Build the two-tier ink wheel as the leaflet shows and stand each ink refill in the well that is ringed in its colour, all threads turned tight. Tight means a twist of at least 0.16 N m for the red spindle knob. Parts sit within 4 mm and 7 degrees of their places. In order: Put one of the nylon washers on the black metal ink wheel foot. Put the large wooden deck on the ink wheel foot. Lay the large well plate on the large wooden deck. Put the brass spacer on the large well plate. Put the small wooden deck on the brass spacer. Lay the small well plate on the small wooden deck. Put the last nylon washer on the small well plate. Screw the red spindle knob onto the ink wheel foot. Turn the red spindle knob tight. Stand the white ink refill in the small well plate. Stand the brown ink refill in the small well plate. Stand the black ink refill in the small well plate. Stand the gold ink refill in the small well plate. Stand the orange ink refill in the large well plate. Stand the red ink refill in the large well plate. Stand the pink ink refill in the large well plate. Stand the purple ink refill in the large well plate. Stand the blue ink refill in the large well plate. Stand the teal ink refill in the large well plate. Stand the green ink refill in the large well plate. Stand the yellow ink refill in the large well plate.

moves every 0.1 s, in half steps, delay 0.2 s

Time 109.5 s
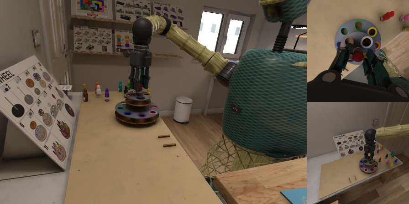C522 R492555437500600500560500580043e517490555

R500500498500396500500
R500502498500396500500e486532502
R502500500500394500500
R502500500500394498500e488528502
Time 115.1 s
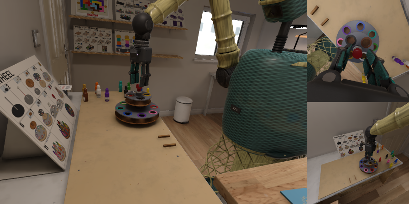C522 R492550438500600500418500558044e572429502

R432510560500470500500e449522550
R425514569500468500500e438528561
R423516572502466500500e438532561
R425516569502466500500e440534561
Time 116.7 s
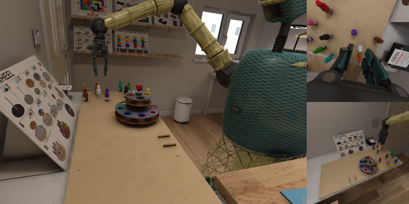C522 R433558491501600500404501471035e534460541

R498540500e486516504
R502518498
R502504498
hold
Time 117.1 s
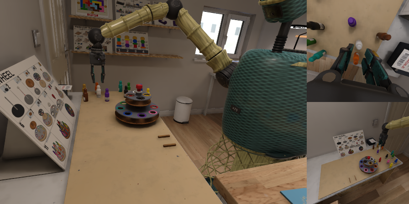C522 R429570494500600500406500465035e529466542

hold
hold
hold
hold
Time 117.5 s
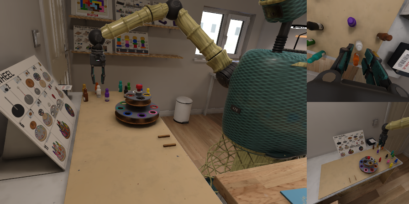C522 R429571494500600500406500465035e529466542

hold
R502514498
R502530500
R500536500
R500528500
R502516500
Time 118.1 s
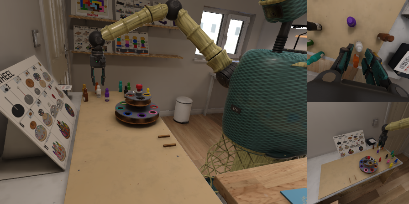C522 R429574494500600500406500465035e528467542

hold
hold
R500498500502498500474
R500500500
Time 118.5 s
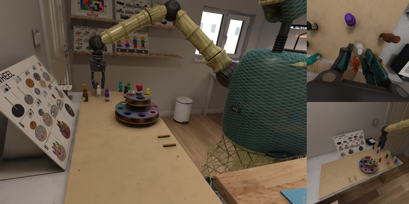C522 R429578494500600500406500465035e527468541

R502500498500500500500
hold
hold
hold
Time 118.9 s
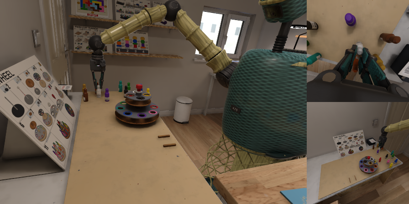C522 R429578494500600500406500465016e527468541

R500500500500500500493
hold
hold
hold
hold
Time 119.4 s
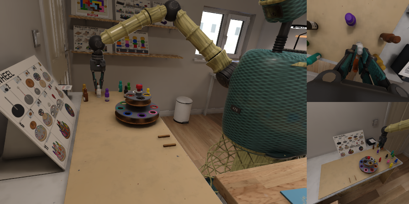C522 R429578494500600500406500465016e526468541

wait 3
R502474498e507494505
R504448497e517484508
R513420490e527470504
R525408480e536460499
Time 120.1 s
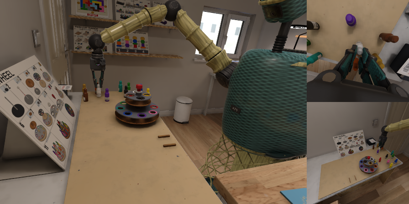C522 R429575494500600500406500465016e527468542

R542410466e544452494
R556424456e545452491
R569442446e547452489
R578458440e547456487
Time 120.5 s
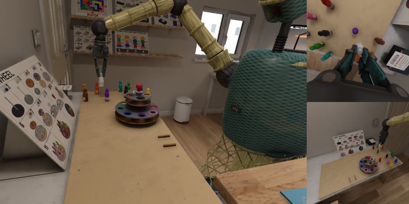C522 R435557489499600500406499465016e535459542

R580468438e544460486
R582470438e544460484
R582472438e544462484
R584472435e544464482
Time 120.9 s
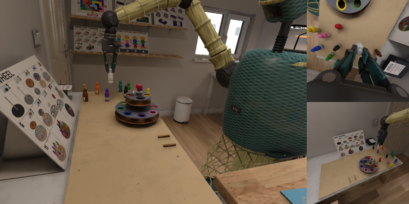C522 R452548477499600501406499465016e545449539

R582472436e544466480
R582472436e544468480
R582472436e543470478
R580476440e541472478
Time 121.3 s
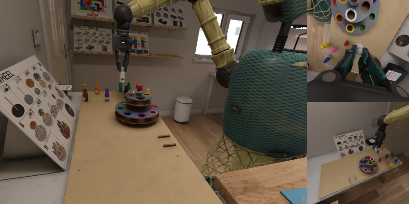C522 R470542464499600501406499465016e555441535

R567498448e529480478
R549520461e511490480
R527536476e496500486
R511540492
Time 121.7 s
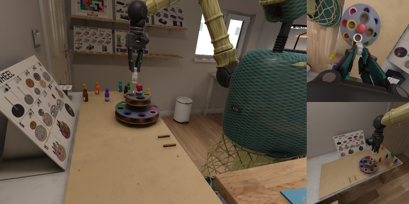C522 R486540452499600501406499465016e564435530

R504526499
R502508500
hold
hold
